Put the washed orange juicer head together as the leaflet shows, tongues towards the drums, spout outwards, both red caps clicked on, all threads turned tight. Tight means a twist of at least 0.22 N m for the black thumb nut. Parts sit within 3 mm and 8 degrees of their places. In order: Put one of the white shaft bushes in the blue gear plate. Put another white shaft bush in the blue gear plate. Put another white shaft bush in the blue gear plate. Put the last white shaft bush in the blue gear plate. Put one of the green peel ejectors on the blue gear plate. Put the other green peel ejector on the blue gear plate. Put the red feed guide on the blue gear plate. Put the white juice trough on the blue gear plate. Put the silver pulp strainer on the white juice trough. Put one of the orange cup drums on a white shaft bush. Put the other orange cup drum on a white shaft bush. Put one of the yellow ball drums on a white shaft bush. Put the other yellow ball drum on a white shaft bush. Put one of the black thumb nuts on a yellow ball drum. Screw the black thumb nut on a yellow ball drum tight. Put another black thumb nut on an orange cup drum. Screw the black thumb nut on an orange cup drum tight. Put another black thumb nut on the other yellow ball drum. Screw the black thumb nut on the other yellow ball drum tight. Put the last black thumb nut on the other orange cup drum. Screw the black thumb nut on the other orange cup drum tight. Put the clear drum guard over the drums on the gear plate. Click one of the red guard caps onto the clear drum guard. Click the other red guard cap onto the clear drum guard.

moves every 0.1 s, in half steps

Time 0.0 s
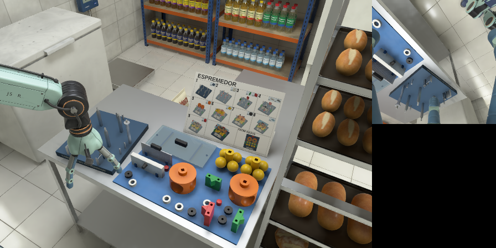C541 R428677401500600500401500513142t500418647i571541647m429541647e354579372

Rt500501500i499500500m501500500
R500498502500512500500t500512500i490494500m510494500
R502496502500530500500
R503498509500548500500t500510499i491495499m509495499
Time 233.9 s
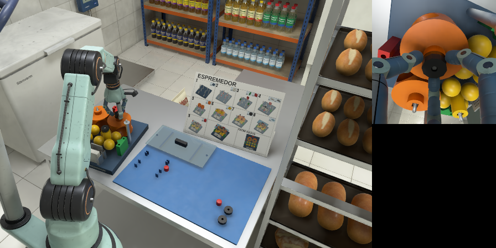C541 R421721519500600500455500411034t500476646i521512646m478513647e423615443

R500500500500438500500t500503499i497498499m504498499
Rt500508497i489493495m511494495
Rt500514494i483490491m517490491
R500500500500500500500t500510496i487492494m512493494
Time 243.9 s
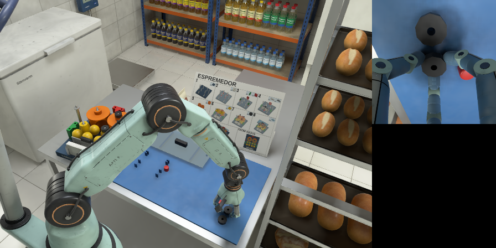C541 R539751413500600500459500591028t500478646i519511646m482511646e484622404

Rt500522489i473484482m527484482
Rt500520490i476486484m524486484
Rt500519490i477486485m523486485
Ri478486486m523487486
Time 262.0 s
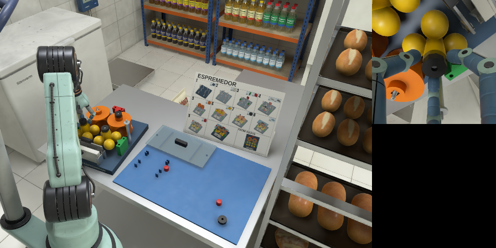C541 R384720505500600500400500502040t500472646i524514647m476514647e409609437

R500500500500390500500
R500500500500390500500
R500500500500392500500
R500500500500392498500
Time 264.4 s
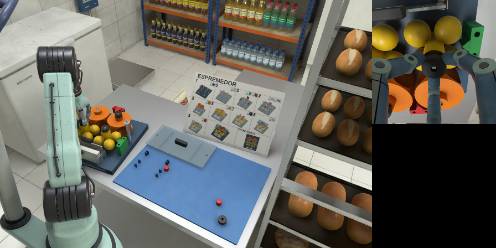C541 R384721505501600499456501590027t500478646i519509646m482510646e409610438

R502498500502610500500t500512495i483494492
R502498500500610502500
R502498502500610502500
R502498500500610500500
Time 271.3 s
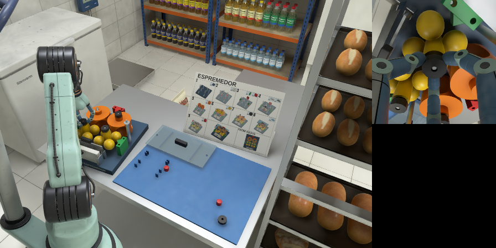C541 R384721505500600500538500592028t500478646i519510646m481511646e409610437

R500500502500608500500
R502500502500610500500m509496496
R502500502500610500500
R502500502500610500500
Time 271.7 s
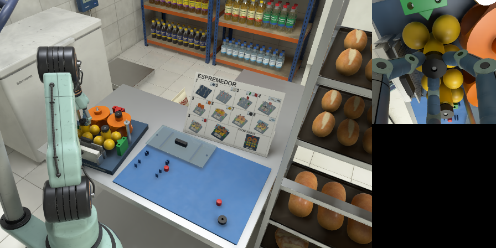C541 R384721505500600499594500534028t500478646i519511646m480511646e409610438

R502500502500608500500
R502500502502610500500
R502500500500610498500t500506498i492497497m508497497
R502500500500608500500t500502499i497499499m503499499
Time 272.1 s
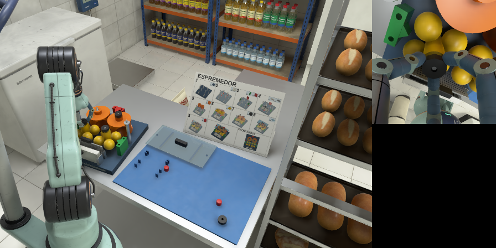C541 R384721505500600500588500453028t500479646i519511646m480511646e409610438

R502500500500600500500t500499500i501500500m499500500
R502500500500562500500t500497500i503501500m497501500
Rt500496500i503502500m497502500
R500500500
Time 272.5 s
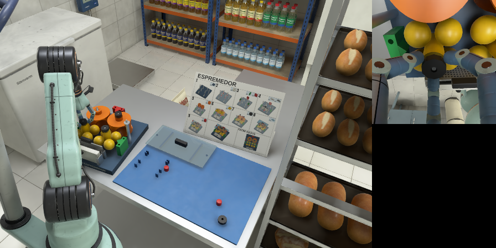C541 R384721506500600500556500417034t500475646i521512646m478512646e409610438

Rt500497500m499501500
Ri501501500
Ri502501500
R500500500500494500500m499501500
R500500500500456500500
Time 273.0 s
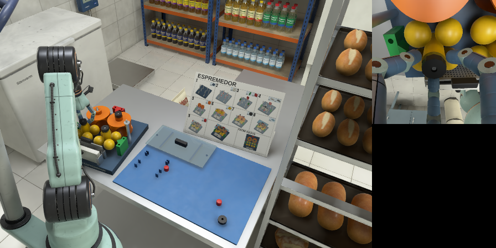C541 R384721505500600500558500419039t500472646i524513646m477513646e409610437

R500500500500412500500
R500500500500396500500
R500500500500392500500
R500500500500392500500
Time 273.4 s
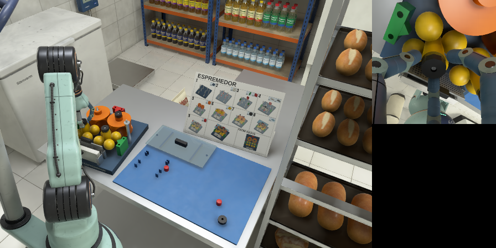C541 R384721505500600500598500478040t500472646i524514646m476514646e409610438

R500500500500392500500
R500500500500392500500
R500500500500392500500
R500500500500390500500
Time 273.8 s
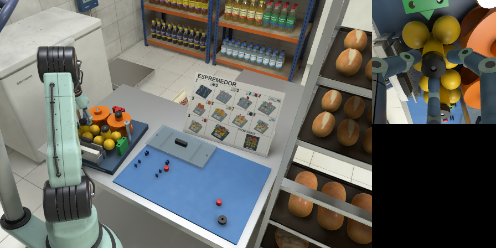C541 R384721505500600500582500557040t500472646i524514646m476514646e409610438

R500500500500392500500
R500500500500392500500
R500500500500392500500
R500500500500392500500
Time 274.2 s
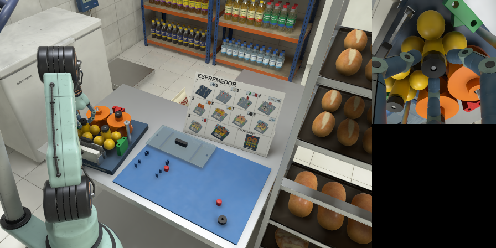C541 R384721505500600500513500599040t500472646i524514646m476514646e409610438

R500500500500392500500
R500500500500392500500
R500500500500394498500
R500500500500392498500
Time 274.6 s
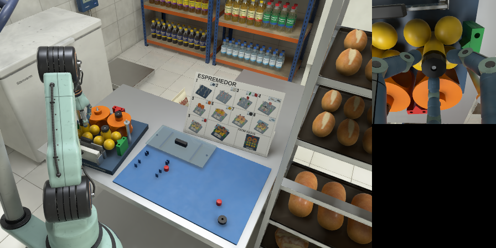C541 R384721505500600500437500577040t500472646i524514646m476514646e409610437

R500500500500390500500
R500500500500394500500
R500500500500392500500
R500500500500390500500
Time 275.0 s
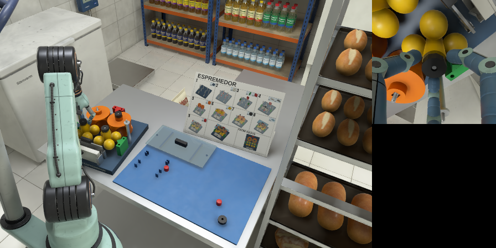C541 R384721505500600500400500505040t500472646i524514646m476514646e409610437

R500500500500392500500
R500500500500394498500
R500500500500392498500
R500500500500390500500
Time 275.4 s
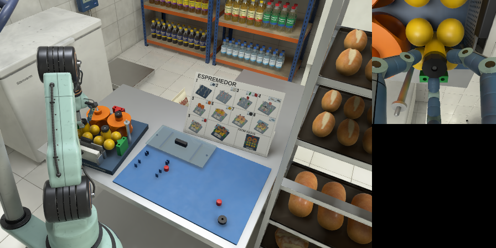C541 R384721505500600500429500430040t500472646i524514646m476514646e409610437

R500500500500392500500t500505500i497498500m503498500
R500500500500392500500
R500500500500402500500i496498500
R500500500500440500500t500502500i497499500m503498500
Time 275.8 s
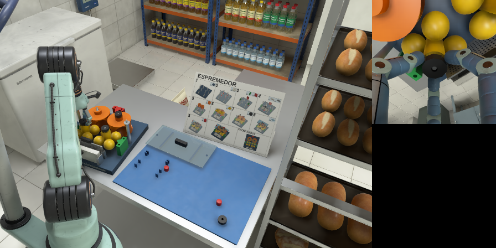C541 R384721505500600500501500400032t500477646i521512646m478512646e409610438

R500500500500480500500t500506497i493496497m507496497
Rt500514494i483490492m518491492
R500500500500500500500t500519490i477487486m524487486
Rt500517492i479488488m522488488
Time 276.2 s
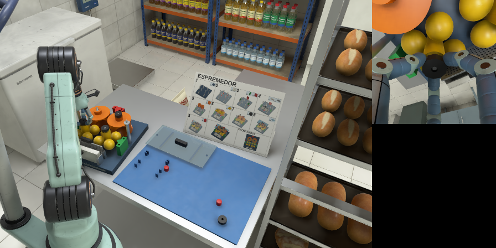C541 R384721505500600500510500401027t500480645i518511645m481511645e409610438

R500498500500508500500t500518491i478486486m523487486
R502498500500546500500t500521489i475484483m526485483
R502500500500586500500i474485483m526484483
R500498500500606500500
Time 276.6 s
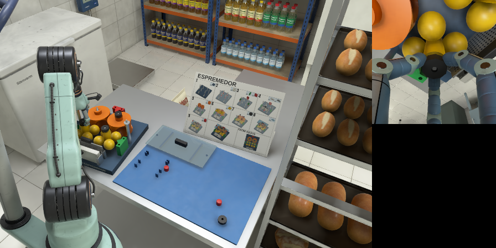C541 R384721505500600500467500406026t500480645i518511645m481511645e409610438

R500498500500606500500
R500498500500608500500
R500498500500608500500
R500498500500608500500
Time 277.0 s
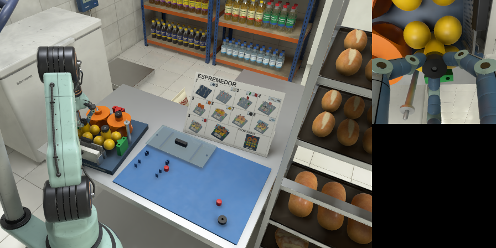C541 R384721505500600500408500460026t500480645i519511645m481511645e409610438

R500498500500608500500
R500498500500606500500
R500498500500608500500
R500498500500608500500
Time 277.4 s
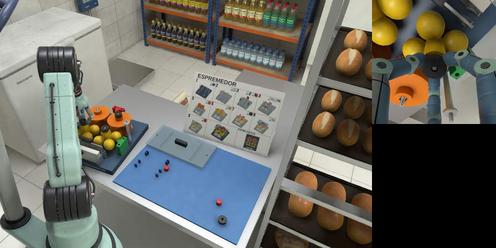C541 R384721505500600500408500540026t500480645i519511645m482511645e409610438

R500498500500608500500
R500498502500610500500
R500498502500610500500
R500498500502608500500i473486483m525483483
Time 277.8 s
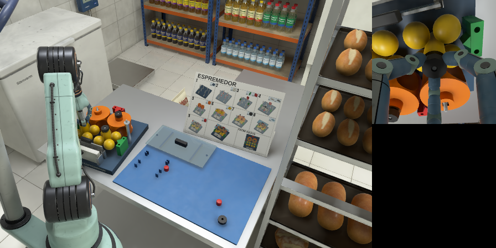C541 R385721505501600499467501594026t500480645i519510645m482511645e409610438

R500498502502606500500
R500498502500598502500
R500498502500590502500
R498498502502580500500i471488483m523482484
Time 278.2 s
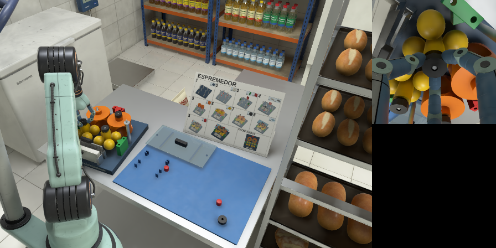C541 R385721505500600499537501593026t500480645i521508645m484512645e409610438

R498498502502564500500
R497498504500540500500i469491482m521481484
hold
Ri467492482m519480485
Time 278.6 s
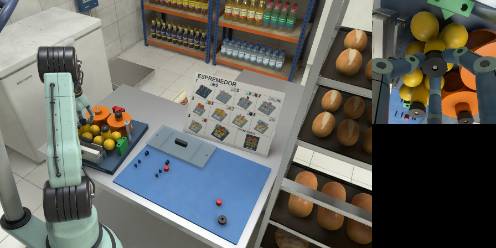C541 R385721505500600499558501582026t500480645i522507645m484511645e409610438

hold
Rt500517492i476491487m515485489
Rt500506498i491498497m506495497
Rt500499500i501500500m500501500
Rt500497500i502502500m498502500
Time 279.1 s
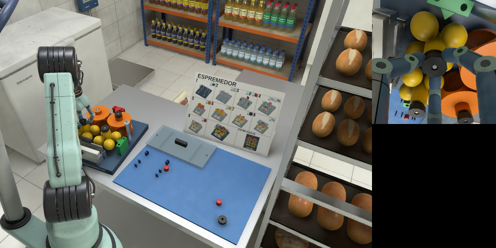C541 R385721505500600499558500582029t500478646i523507646m483512645e409610438

Rt500496499i503503500m497502500
hold
Ri502501500
hold
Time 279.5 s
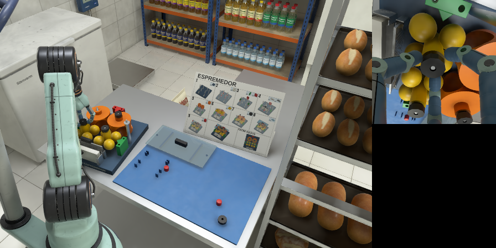C541 R384721506500600500558500581036t500474645i526509646m480513645e409610438

R500496500
R502476498
R508452499t500496500i503503500m495503500
R531444495t500495501i503505501m494503501
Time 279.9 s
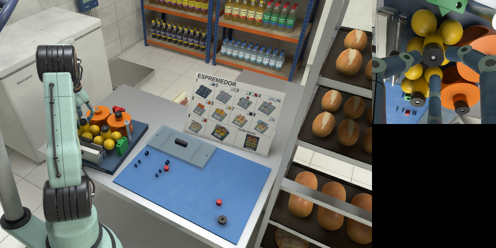C541 R386714505500600500558500582040t500472645i527511646m478515645e410608435

R557450489t500495501i502505501m494502501
R581460479500498500500i501504501m496501501
R596472474
R603482469m498500500
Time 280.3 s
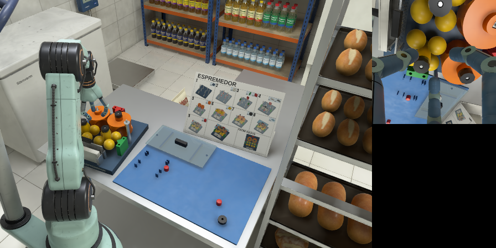C541 R405706501499600500557500582048t500468646i528515647m473516646e418602427

R603490465i500501500
R602496461m499500500
R602498459498498498500
R601502458
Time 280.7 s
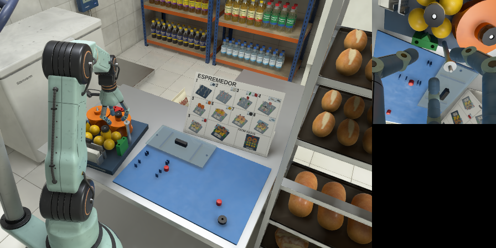C541 R427705492499600500556500583048t500468646i528516647m472516646e425597419

R599506456
R597508454
R598508450
R594512447
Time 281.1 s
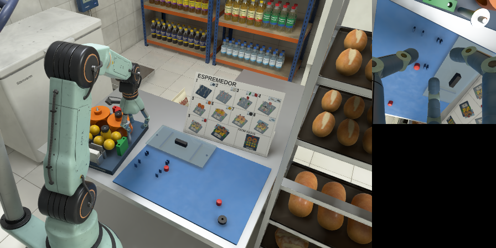C541 R449707481499600500556500583048t500468646i528516647m472516646e430595413

R595514445
R593514445500498498500
R591516443
R589518440
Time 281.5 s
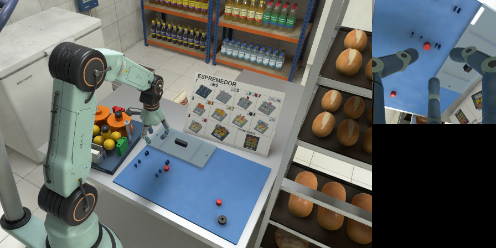C541 R469710469499600501556500583048t500468646i528516647m472516646e434594409

R586520436
R586520434
R585520433
R581524431
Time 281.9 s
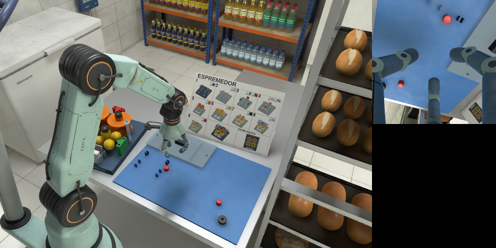C541 R488715454499600501556500583048t500468646i528516647m472516646e440595407

R579524430
R577526428498498498500
R576528426
R574528423
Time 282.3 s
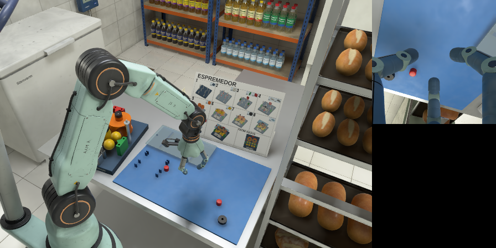C541 R505721438499600501555500584048t500468646i528516647m472516646e448598406

R574530421
R570534421
R568534422
R564538422498498500500
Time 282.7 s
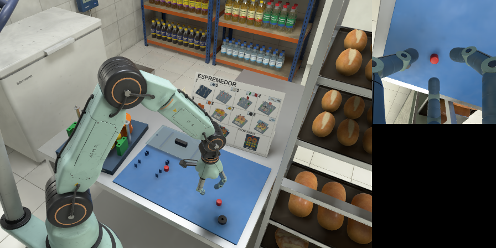C541 R520728420499600501555500584048t500468646i528516647m472516646e460602404

R562542423
R555546426
R544546434
R528542454
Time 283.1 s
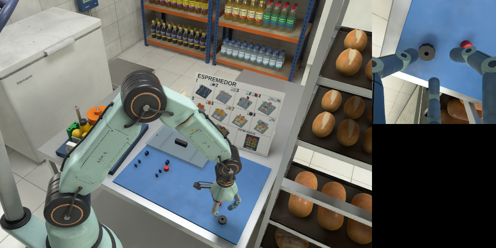C541 R531738405499600500554500584048t500468646i528516647m472516646e472609400

R515536472498498498500
R506522489
R501508496
hold
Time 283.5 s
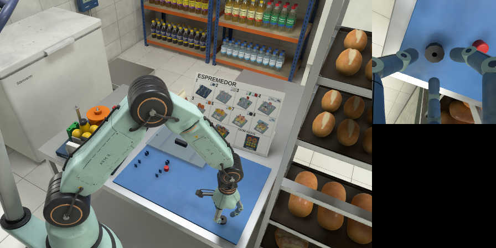C541 R532741402500600500553500585048t500468646i528516647m472516646e476612399

hold
R500522500
R500544502t500503500i497499500m503498500
R502546502t500505499i492495497m507496498
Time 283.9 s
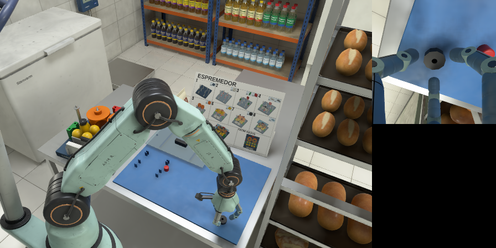C541 R532747403500600500553500585045t500470646i527515647m473515646e479615399

R502536500t500502500i497499500m502499500
R500522500t500508498i489494496m510494497
Rt500499501i501501501m499501501
Ri503502501
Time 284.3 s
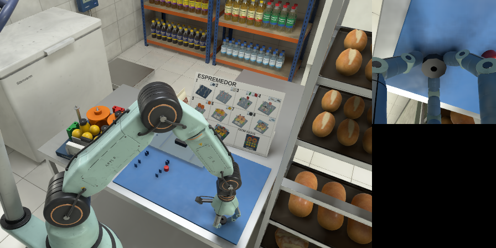C541 R532751403500600500553500585035t500474646i521512645m478512645e482618400

Rt500502502i504502502m497502502
hold
Rt500505500
Rt500503499i496498499m504497499
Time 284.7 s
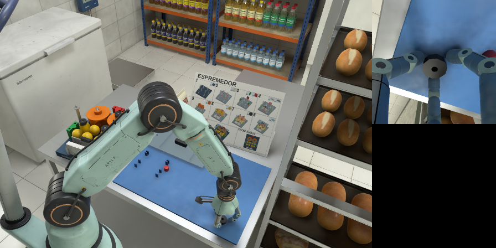C541 R532751403500600500553500585036t500477647i524514647m476514647e482618400

Rt500511495i486492494m514492494
Rt500518491i476486488m524486487
Rt500501500i499500500m502499500
Rt500509496i489494495m512493494
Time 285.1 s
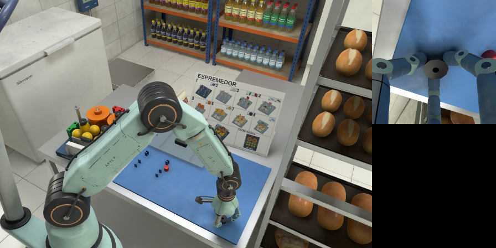C541 R532751403500600500553500585028t500479646i520511645m480511646e482618400

Rt500518491i478488487m523487486
Rt500523488i473485483m528484482
Rt500521489
hold
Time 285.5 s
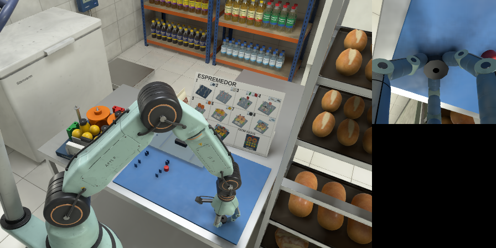C541 R532751403500600500553500585026t500481645i519510645m481511645e482618400

hold
R498482502500488500500
R495462505500474500500
R487450516500458500500
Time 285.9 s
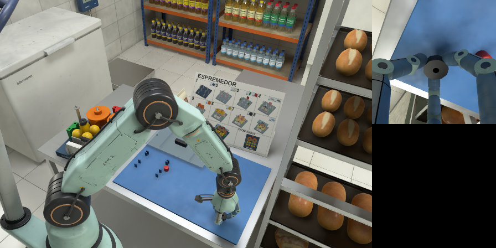C541 R531746404500600500541500591026t500481645i519510645m481511645e479615400

R477446528500444500500
R464444545500436500500
R451444559500434502500
R442448567500438502500
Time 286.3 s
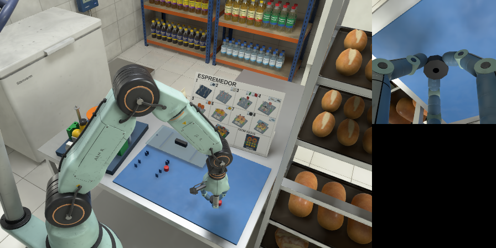C541 R523734414500600500495500600026t500481645i519510645m481511645e468607402

R435452570500442500500
R433456574500446500500
R433458574500450502500i473487484m527483483
R433464572502454502500
